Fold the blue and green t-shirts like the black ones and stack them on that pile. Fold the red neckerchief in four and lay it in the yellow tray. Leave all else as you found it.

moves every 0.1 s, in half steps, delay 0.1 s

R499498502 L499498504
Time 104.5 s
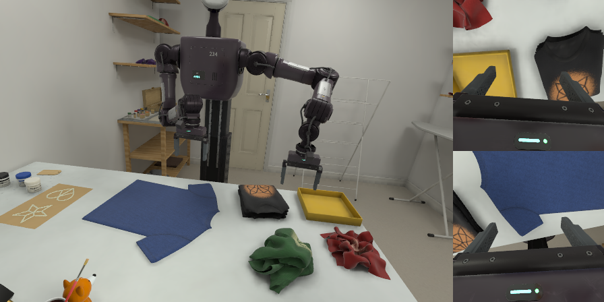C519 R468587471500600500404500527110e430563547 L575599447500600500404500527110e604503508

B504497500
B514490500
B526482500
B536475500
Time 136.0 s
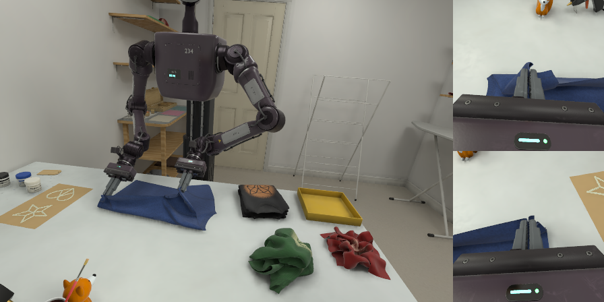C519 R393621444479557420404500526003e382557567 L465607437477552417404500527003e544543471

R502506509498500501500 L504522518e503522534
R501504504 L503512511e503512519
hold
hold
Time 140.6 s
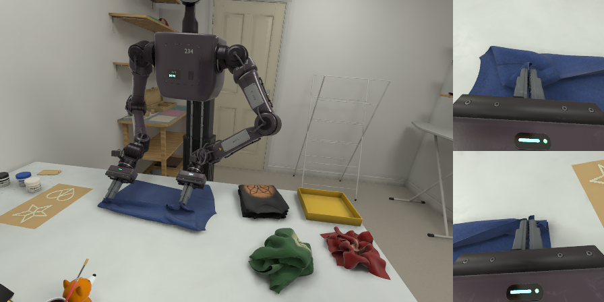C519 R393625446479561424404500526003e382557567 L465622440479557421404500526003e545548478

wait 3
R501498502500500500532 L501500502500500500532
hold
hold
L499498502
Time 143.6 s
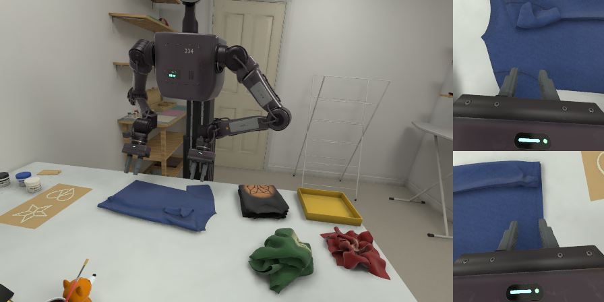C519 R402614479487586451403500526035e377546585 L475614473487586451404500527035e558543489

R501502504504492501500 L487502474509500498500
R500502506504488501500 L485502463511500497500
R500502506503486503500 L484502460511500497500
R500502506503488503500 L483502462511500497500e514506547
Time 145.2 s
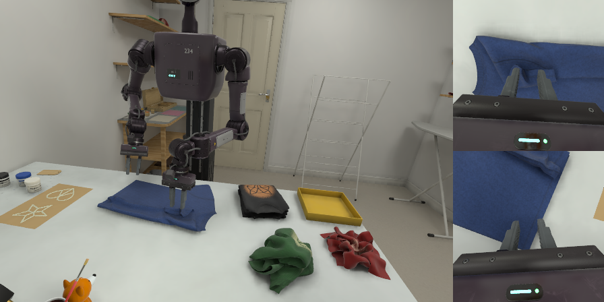C519 R402617485499593463403490477030e370541586 L461623431498600491404500527030e513564509

R503506511507476504500 L497534487
R503506511509476505500 L500532494502500499500
R501504513509474505500 L504520507
R501504513509474505500 L507506521
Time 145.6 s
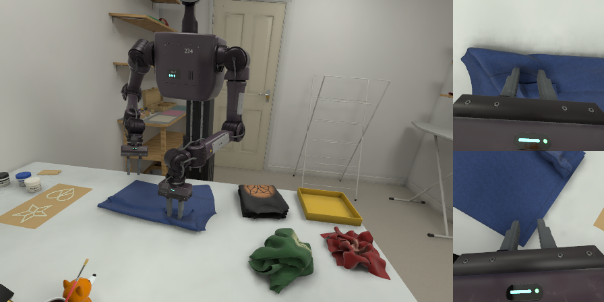C519 R403619487503595469410489459030e371542585 L460630429499600495404500527030e512564505

R503506513509476505500 L509500529
R503506511507476504500 L509500534
R501504511507474504500 L511500534
R501504513509474505500 L513500537
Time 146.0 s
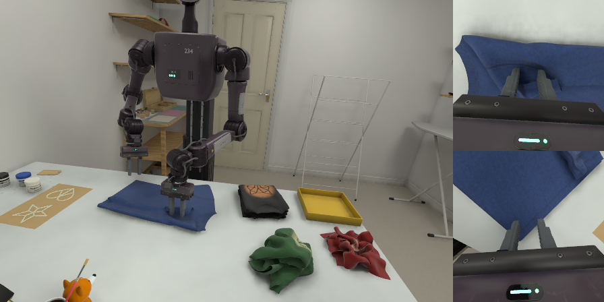C519 R403620490505597476420489441030e372545583 L462630435499600495404500527030e516564511

R501504511509476505500 L511500542
R501506511509476506500 L513500545
R501506513507476504500 L515500545
R501504513507478504500 L514500547
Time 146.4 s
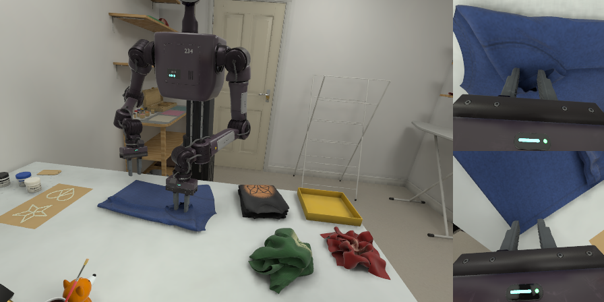C519 R402621491505598482431490428030e374547581 L464631443499600495404500527030e520564516

R501504511507478504500 L513498549
R499504510507478504500 L515498550
R499504510507480504500 L514498547
R502504509507480504500 L514496547
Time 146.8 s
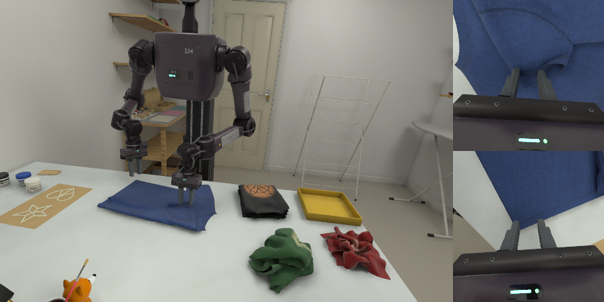C519 R402622494504599489447493416030e377550577 L468630455499600495404500527030e528561525

R500504508507482504500 L513490543500502500500
R500502508505482504500 L512486541500506500500
R500502508505482504500 L511482536500512500500
R499504510505484504500 L511480530502514501500
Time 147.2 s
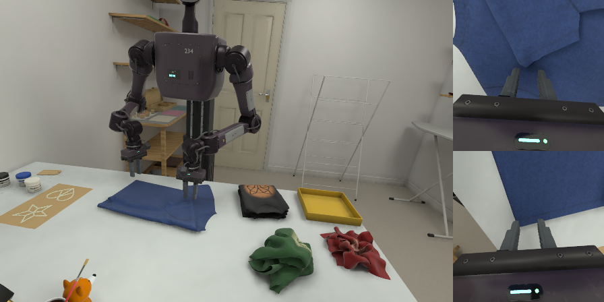C519 R402623495503600494460496408030e379553574 L470628464499600495405500530030e535558530

R500504508505486504500 L510478525502514501500
R500502506505488504500 L509476521500514500500
R500502506504488501500 L510478517498512499500
R500502506504490501500e518508495 L507482512500508500500
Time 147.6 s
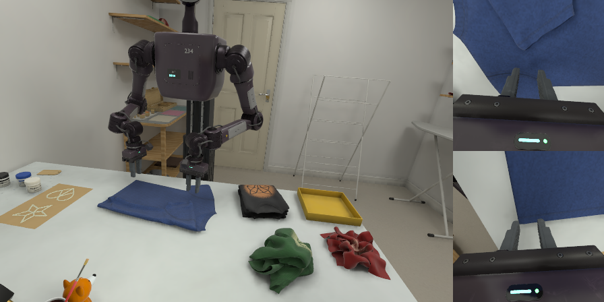C519 R402624497501600498469498405030e381555572 L472624469498600495408500539030e536556534

R499500504501494502500 L504488507
L501496504500502500500
R501500502500500500500
hold
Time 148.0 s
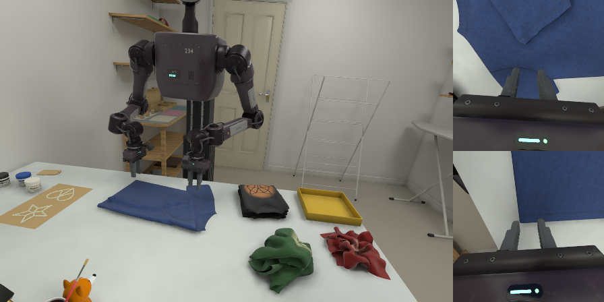C519 R402624497500600500474500403030e382555572 L473621471498600495410500543030e537555536

L501500502500502500505
L502500507500508500500
L503500511500514500500
L505500514500518500500
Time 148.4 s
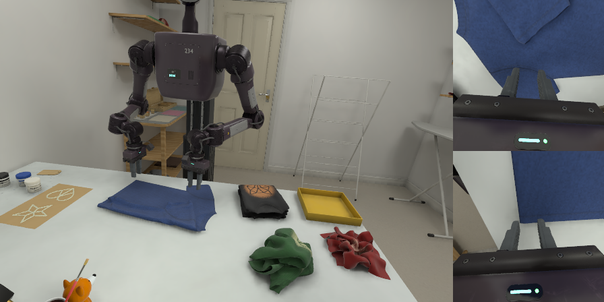C519 R402624497500600500474500404030e382555572 L473621471498600495411500546035e537555536

L505500514501520498500
L506502516501524498500
L505502518500526500500
L505502520500528500500
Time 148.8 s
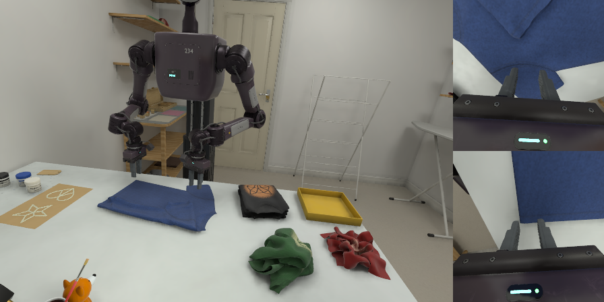C519 R402624497500600500474500404030e382555572 L474622474498600496419501559035e539554536

L507502521501530498500
L509502521501530498500
L506502522502532499500
L506502522502534499500
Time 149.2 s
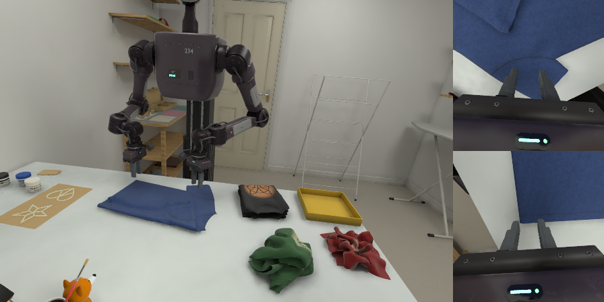C519 R402624497500600500474500404030e382555572 L475622479498600497437501578035e543552536

L508502523500534500500
L508504523500534500500
L506504522501536498500
L506502522501536498500
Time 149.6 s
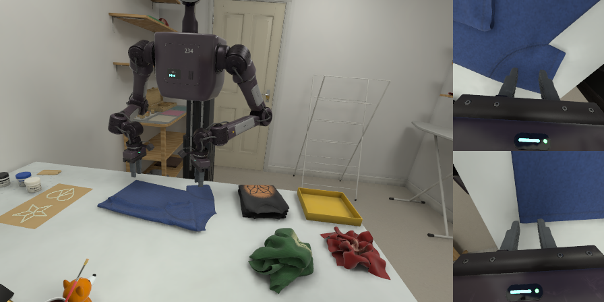C519 R402624497500600500474500404030e382555572 L477623483498600498457501590035e547551534

L508502525501534498500
L508502523501532498500
L506502522502532501500e519496474
L504502522502532501500e518496472
